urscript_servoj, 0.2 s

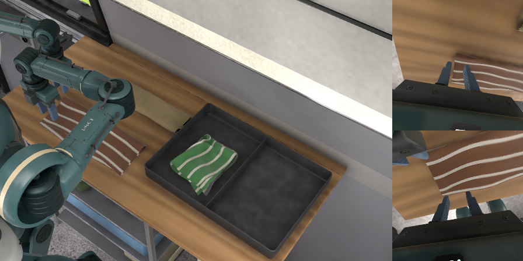R joints 87 -8 -94 91 87 -89 100, 330 120 75, 2 -5 -100, 0 -100 5, 39. L joints 93 45 -102 107 93 -80 -119, 430 176 71, -5 -4 -100, 1 -100 4, 29. Torso joints 375. Base. Camera -247 -869 1290, 50 38 -78, 60 -80 0
servoj([1.5256, -0.1346, -1.6485, 1.5943, 1.5118, -1.5548, 1.7372]) # right
rq_move(164) # right
servoj([1.6234, 0.7886, -1.7726, 1.8651, 1.6251, -1.3914, -2.0698]) # left
rq_move(188) # left
set_torso([0.375])
set_base([0.000, 0.000, 0.0000])

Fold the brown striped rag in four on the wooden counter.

servoj([1.4985, -0.1887, -1.6687, 1.5167, 1.4887, -1.5351, 1.7165]) # right
servoj([1.5928, 0.7722, -1.7819, 1.8503, 1.5970, -1.3655, -2.0654]) # left
